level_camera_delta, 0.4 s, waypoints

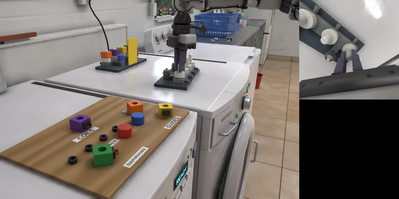R 110 241 950, 0 100 0, 53 0 -85, 15. Base. Camera 317, 0 36 93, 100 0 0

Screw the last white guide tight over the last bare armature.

R501502501499526499515 B500500500
